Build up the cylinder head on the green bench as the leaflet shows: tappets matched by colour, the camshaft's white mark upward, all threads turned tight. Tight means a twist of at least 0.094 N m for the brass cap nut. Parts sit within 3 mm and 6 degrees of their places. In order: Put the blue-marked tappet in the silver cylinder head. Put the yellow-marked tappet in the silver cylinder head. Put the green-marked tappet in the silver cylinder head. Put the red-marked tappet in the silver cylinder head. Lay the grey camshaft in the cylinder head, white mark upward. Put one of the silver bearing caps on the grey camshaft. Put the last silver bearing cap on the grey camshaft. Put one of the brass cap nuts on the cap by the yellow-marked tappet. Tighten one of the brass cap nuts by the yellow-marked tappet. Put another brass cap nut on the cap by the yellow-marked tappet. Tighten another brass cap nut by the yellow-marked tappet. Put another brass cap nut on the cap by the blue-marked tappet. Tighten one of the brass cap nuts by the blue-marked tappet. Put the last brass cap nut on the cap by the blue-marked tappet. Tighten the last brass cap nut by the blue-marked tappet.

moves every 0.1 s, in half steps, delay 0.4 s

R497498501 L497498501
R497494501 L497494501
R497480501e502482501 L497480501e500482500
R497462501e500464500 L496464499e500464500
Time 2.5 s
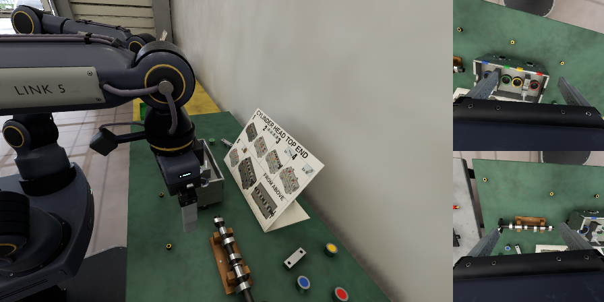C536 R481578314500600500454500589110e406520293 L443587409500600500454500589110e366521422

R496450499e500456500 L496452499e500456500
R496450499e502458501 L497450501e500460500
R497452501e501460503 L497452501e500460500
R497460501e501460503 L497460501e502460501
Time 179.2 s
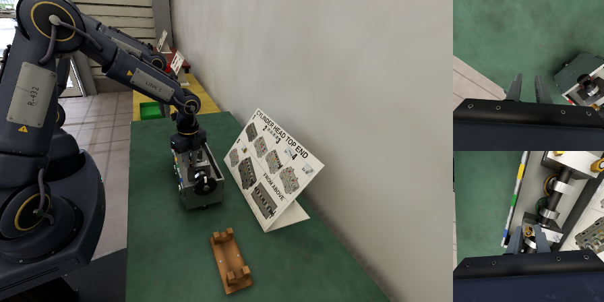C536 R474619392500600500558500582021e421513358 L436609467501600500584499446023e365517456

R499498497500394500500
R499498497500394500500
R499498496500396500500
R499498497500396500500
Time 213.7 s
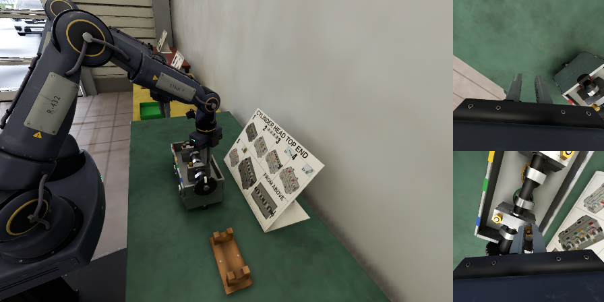C536 R488618397500600500579500561012e429520364 L435609467501600500584500446023e365517456

R499502497500558500500
R499502497500522500500
hold
hold
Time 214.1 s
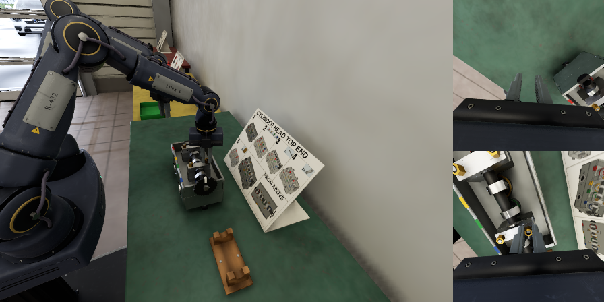C536 R488618397500600500599500488012e424523370 L435609467501600500584500446023e365517456

R499502497500500500510
R499502497500500500509
hold
hold
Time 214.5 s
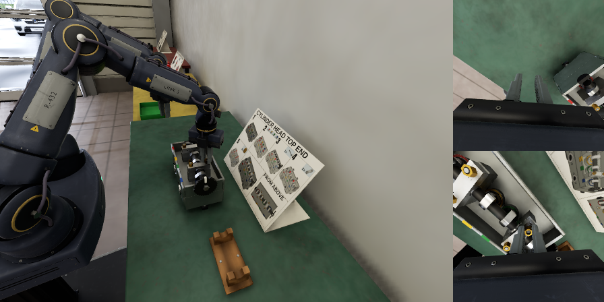C536 R488619397500600500596500471012e423524371 L435609467501600500584499446023e365516456

hold
hold
R499498497500476500500
R499498497500434500500
R499498497500404500500
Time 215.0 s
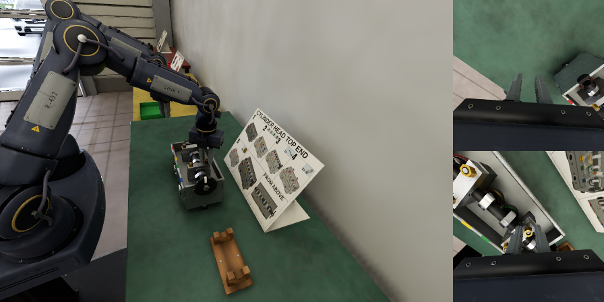C536 R488619397500600500596500471021e423524371 L436609467501600500584499446023e365517456

R499498497500398500500
R499498497500396500500
R499498497502394501500
R499498497502396501500
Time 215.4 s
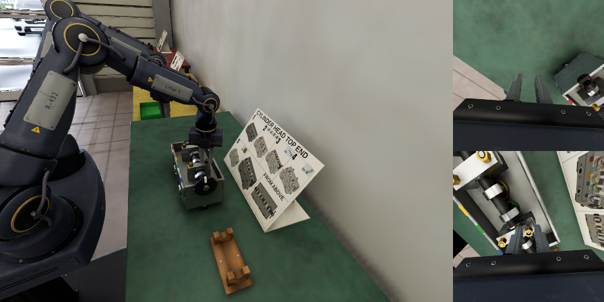C536 R488619397500600499599500514021e426522368 L436609467501600500584499446023e365516456

R499500497500392500500
R499500497500394500500
R501498498500396500500
R499498497500396500500e522500478
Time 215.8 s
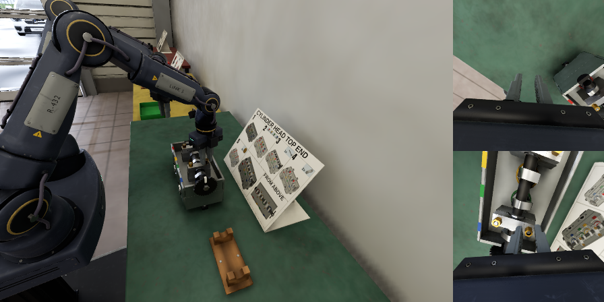C536 R488619397500600500559500581021e432519360 L436609467501600500584499446023e365516456

R499498497500398500500
R499500497500396500500
R499498496500396500500
R499498497500396500500
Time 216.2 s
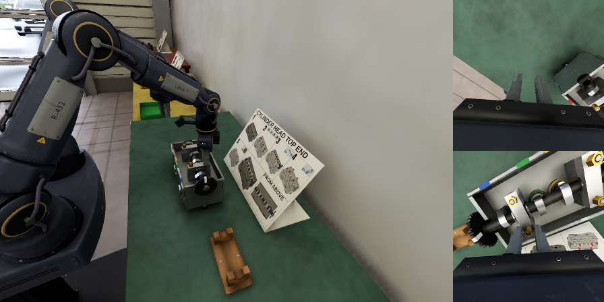C536 R488619397500600500482500598021e437518354 L436609467501600500584500446023e365517456

R499500497500396500500
R499500497500396500500
R499498497500394500500
R499498497500396500500
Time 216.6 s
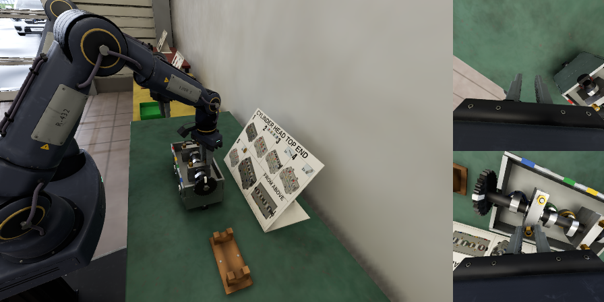C536 R488619397500600500417500555021e443518348 L436609467501600500584499446023e365517456

R499498497500396500500
R499500497500394500500
R499500497500394500500e520508485
R499500497500396500500
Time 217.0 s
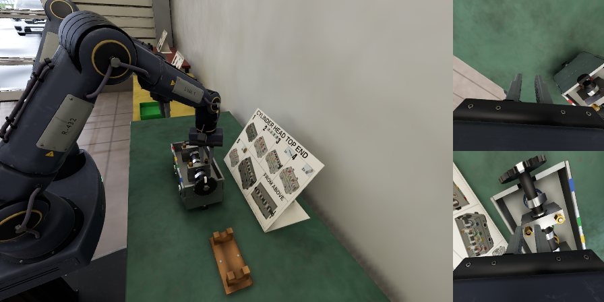C536 R488619397500600500402500478021e448519343 L436609467501600500584499446023e365517456

R498498499500396500500
R499500497500398500500
R499500497500394500500
R499498497500418500500
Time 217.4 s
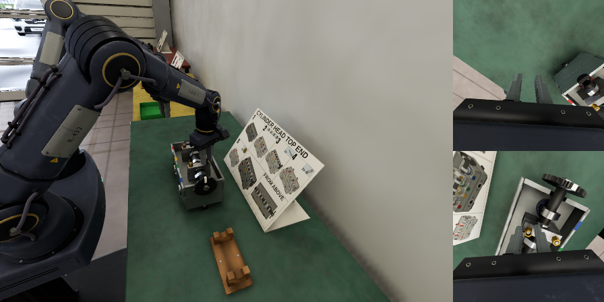C536 R488619397500600500449500414021e453521338 L436609467501600500584499446023e365516456

R499498497502462501500
hold
R498498499500500500500
R498498499500500500479
